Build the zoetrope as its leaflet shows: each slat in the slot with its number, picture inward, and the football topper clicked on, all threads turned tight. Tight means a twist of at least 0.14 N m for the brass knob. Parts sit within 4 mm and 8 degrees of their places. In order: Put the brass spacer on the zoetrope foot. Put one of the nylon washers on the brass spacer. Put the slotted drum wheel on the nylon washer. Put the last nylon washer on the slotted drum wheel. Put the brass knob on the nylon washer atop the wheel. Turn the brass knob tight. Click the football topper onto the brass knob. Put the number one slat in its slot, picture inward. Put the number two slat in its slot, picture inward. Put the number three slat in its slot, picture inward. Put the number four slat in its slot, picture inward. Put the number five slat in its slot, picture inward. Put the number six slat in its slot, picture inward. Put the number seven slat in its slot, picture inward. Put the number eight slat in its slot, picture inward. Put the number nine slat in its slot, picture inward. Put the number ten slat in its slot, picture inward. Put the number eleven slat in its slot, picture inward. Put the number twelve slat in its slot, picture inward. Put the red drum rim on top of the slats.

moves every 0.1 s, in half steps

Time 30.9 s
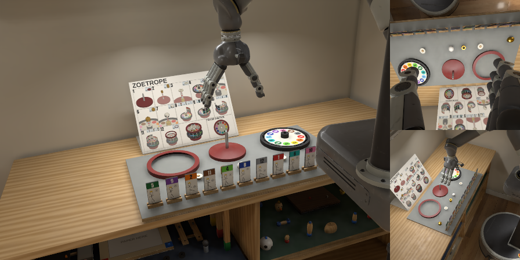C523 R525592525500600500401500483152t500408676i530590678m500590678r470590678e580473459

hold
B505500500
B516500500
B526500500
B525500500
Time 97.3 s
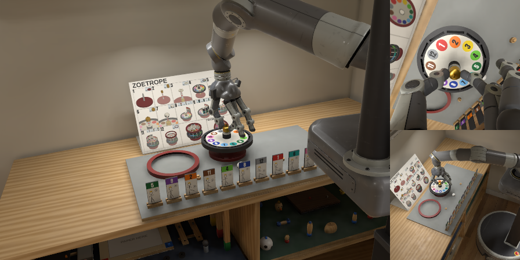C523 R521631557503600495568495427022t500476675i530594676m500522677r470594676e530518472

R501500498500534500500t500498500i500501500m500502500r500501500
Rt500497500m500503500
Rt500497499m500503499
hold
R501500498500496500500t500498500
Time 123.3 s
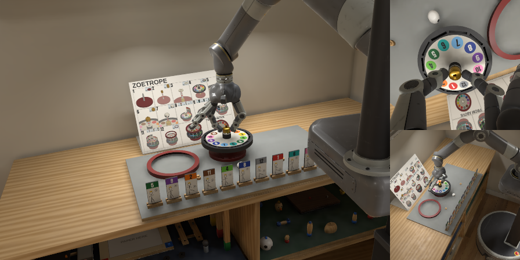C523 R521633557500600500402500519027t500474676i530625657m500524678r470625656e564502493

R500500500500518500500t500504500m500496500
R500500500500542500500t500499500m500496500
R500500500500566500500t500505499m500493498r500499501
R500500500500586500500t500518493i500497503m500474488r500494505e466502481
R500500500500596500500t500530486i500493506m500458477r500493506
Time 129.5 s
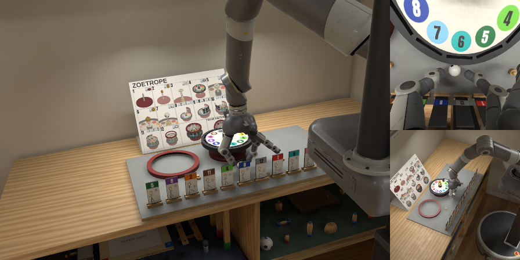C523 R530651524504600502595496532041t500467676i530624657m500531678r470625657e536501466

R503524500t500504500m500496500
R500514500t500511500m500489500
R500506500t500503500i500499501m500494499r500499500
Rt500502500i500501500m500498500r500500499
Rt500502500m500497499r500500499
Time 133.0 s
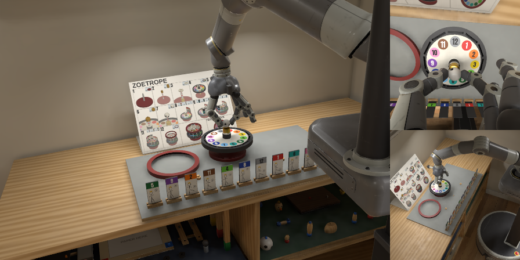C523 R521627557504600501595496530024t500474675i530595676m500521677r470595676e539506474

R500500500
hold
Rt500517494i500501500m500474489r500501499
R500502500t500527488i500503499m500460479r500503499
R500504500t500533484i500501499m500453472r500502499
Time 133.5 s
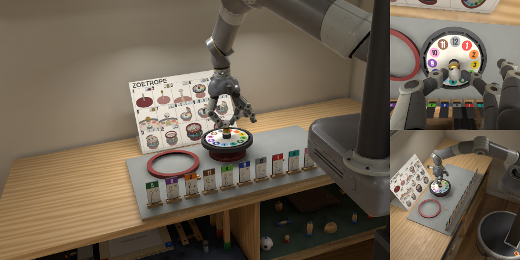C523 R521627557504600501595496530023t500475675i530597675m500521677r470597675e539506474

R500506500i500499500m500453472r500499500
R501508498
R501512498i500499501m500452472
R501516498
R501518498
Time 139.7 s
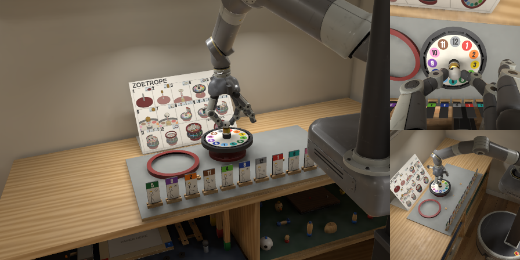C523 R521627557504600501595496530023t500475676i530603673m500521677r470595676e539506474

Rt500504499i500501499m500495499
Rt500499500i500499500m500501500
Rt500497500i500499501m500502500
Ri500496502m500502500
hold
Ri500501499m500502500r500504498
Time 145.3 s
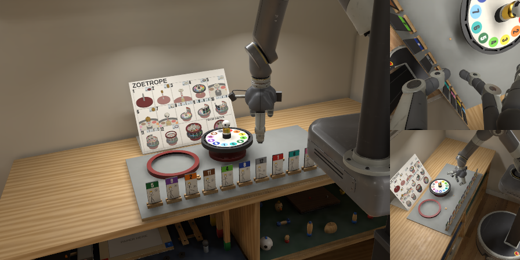C523 R549627520500600509513491599018t500478676i530624657m500519678r470625657e562477463

R560520422504432498500
R550516437503444500500
R535512454500460500500
R523508470500476500500
R510504485498490499500
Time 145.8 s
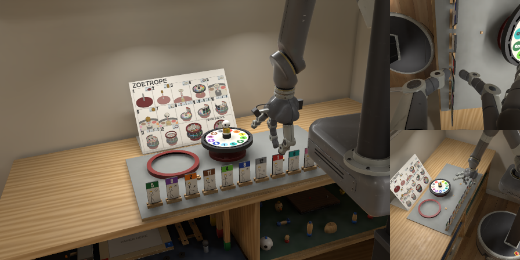C523 R559631507496599511472488595018t500478676i530625657m500519678r470625657e576471463

R503502497498498499500
hold
hold
hold
hold
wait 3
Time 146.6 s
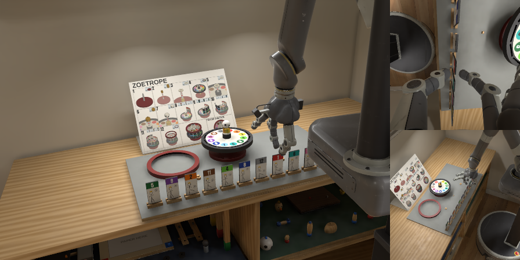C523 R559631507497599511472489595018t500478676i530625657m500519678r470625657e576471463

R499514502
R497526503
R497532503
R499532504t500504500m500495500
R500528503t500505500
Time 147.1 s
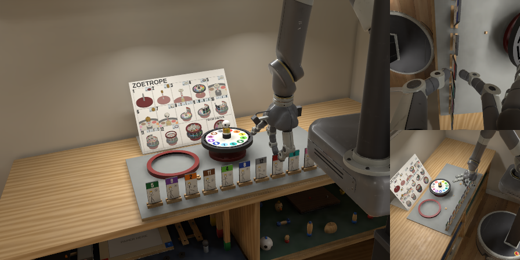C523 R559637508497599511472489595016t500479676i530625657m500518678r470625657e573475469

R500522503t500505500m500494500
R499514502t500505500m500494500
R500506500t500505500m500494500
Rt500505500m500494500
R500500500t500505500
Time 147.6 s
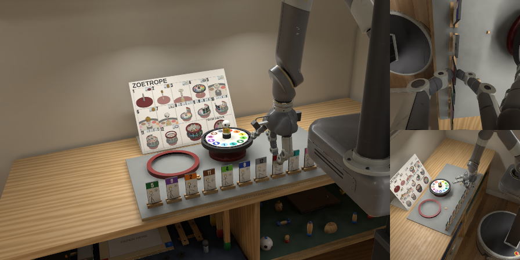C523 R559641508497599511472489595001t500485676i530625657m500510679r470625657e572478472

Rt500504498i500499501m500492496r500499501
Rt500512494i500494505m500479489r500496503
Rt500519490i500493506m500468481r500492506
Rt500521489i500492506m500467480r500493506
R500498500t500521489i500492506m500467480r500492506
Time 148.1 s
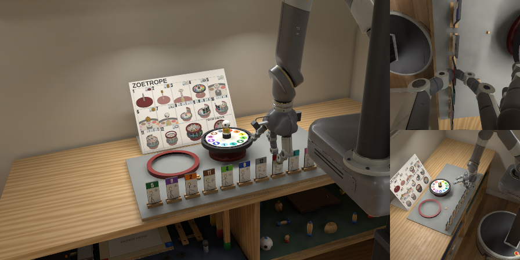C523 R559641508497599511472489595000t500488675i530618662m500508678r470618662e572478472

R500486500i500492506r500492506
R500474500i500492505r500492506
R501464498i500492505r500492505
R502456501i500492505r500492505
R496438507i500492505
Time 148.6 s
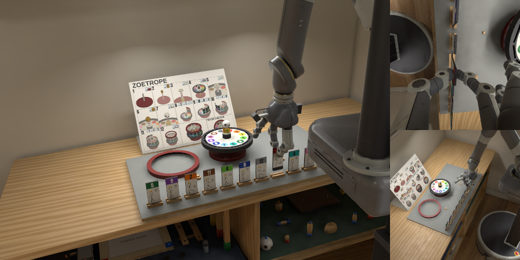C523 R559633508497599511472488595000t500488675i530606671m500508678r470606671e575473466

R491426519498504499500i500492505r500493504
R477442551498512499500
R461470585497518500500
R453492602496520499500
R453500605496522499500
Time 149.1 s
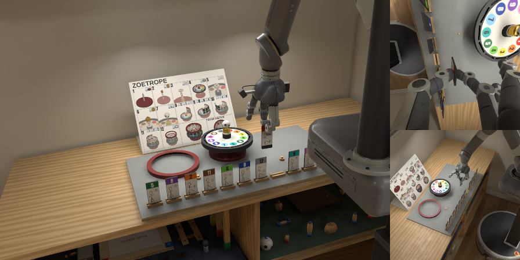C523 R551621525498600509484491598000t500488675i530598675m500508678r470600675e572472463

R450500603497522500500r500498501
R452500604497522500500
R453500605497520500500
R452500604500520500500
R452500604500522500500
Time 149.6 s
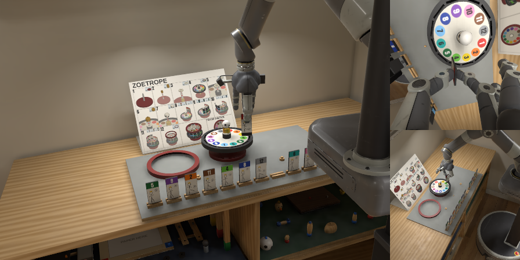C523 R538621554501600505504495600000t500488675i530598675m500508678r470598675e561488478

R453500602499522502500
R457500595500518503500
R462500583500516503500
R474504557500512503500
R485510532502506501500
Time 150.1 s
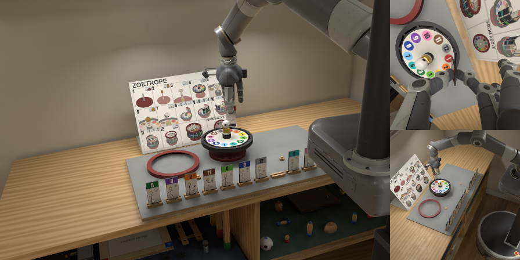C523 R527622577501600502521497598000t500488675i530598675m500508678r470598675e555508492

R495506514
R499502504
hold
R500498500502500501500
hold
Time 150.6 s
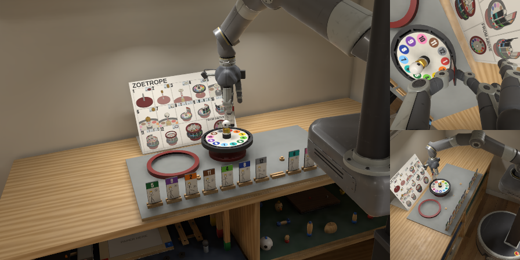C523 R526623579501600504522496597000t500488675i530598675m500508678r470598675e555510493

R500502500
R498510499
R498516499500502500500
R500518500
R502518501
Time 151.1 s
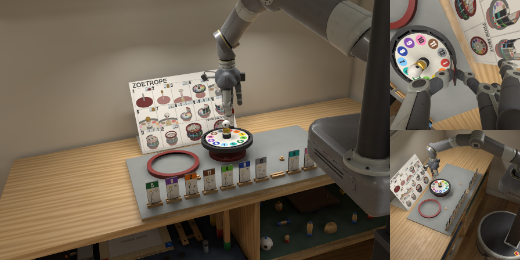C523 R526625579501600504523496597000t500488675i530598675m500508678r470598675e555511493

R501512498
hold
hold
hold
R500502500t500515493m500474486
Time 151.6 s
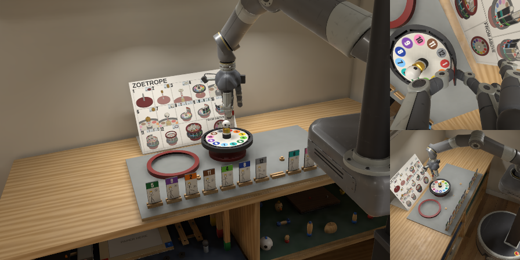C523 R526627579501600504523496597000t500488675i530598675m500508678r470598675e555512494

Rt500505498m500491496
Rt500499500m500501500
Rt500498500m500502500
Rt500497500m500503500
Rt500496500m500503500
Rt500492500i500513492m500509500r500513492
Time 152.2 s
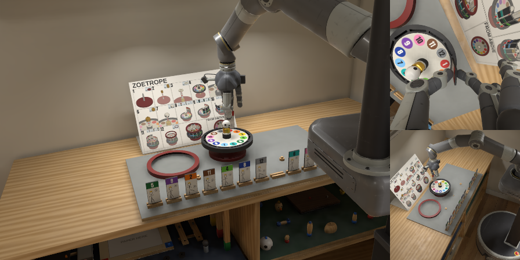C523 R526627579501600504523496597006t500483675i530598675m500513678r470598675e555512494

Rt500494500i500519487m500507500r500516490
Rt500497500i500520487r500516490
R500498500i500515489r500515489
R500484500i500509493r500511491
R500464500r500508493
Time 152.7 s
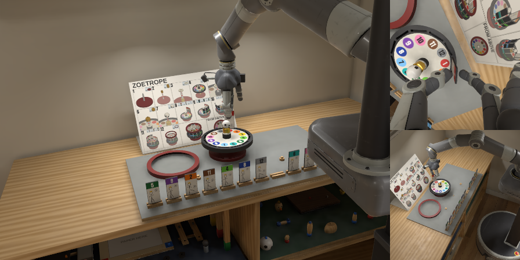C523 R526625579501600504523496597017t500479676i530622660m500519678r470621660e555511493

R498440490500498500500i500504497
R491428474501496498500i500502498
R476448442501490498500r500501499
R461480411501486498500i500502498e481442436
R456498398501484498500e480446432
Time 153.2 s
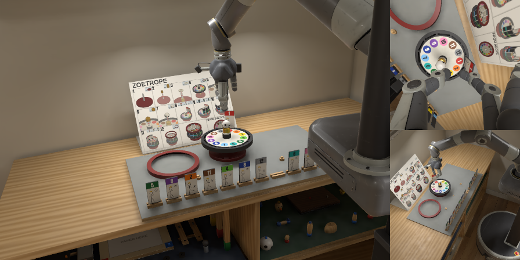C523 R520613564500600506515494599017t500479676i530622659m500519678r470624657e554497482

R456500395503484500500e486452434
R457500397501484498500e489458437
R457498397501482498500e492462440
R457500397500482500500e493466441
R459500395500484500500e493470444
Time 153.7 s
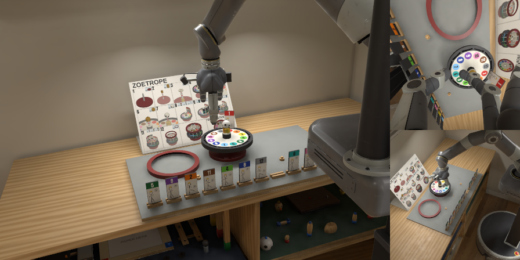C523 R508613534499600508498492600017t500479676i530623659m500519678r470624657e551485464

R459500398501484498500
R457500397501484498500
R456500395500484500500
R456498398502484501500
R459500398503482500500
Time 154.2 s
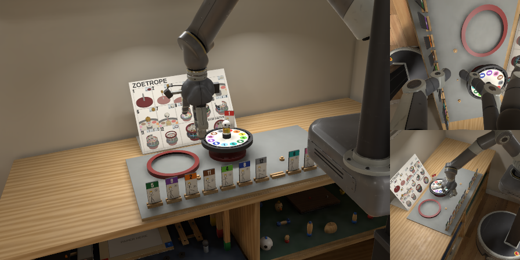C523 R495613506498599510483489598017t500479676i530623659m500519678r470624657e550479449

R459504398501484498500
R461516402500486500500
R464532416502486501500
R480558450
R493576483
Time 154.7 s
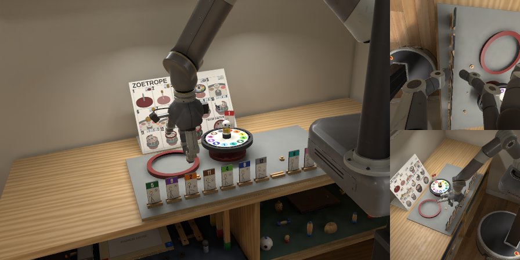C523 R487623485497599512472488595017t500479676i530623659m500519678r470624657e545480439

R502568501497500500500
R502542504
R500518500
hold
R502500501
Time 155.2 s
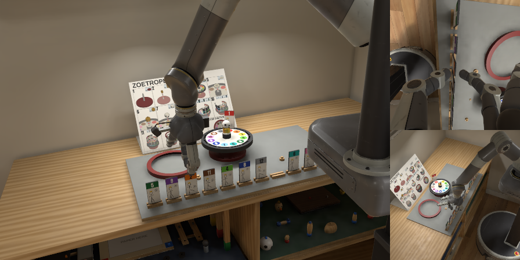C523 R487631485497599511472489595017t500479676i530623659m500519678r470624657e539485442

hold
hold
hold
R502512501
R503524503
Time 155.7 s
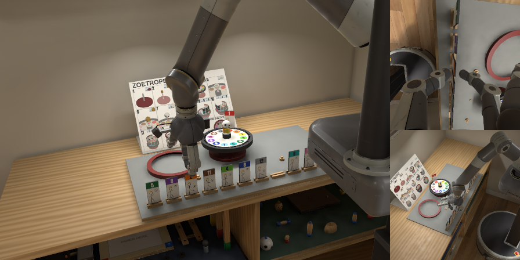C523 R487633486497599511472489595017t500479676i530623659m500519678r470624657e539485442

R502532504
R500532503t500504501i500502498m500495500
R502528501m500494500
R500522503t500505500m500494500
R500514503t500506500m500494500
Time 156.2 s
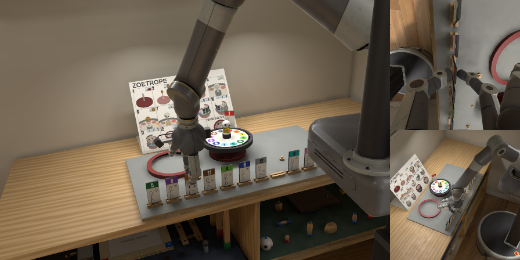C523 R487640486497599511472489595007t500483676i530622660m500513678r470624657e535490445

R500506500t500506500m500494500
Rt500506500m500494500
Rt500501499m500498499
Rt500508496i500501499m500486493r500497503
Rt500516491i500497502m500474485r500494505
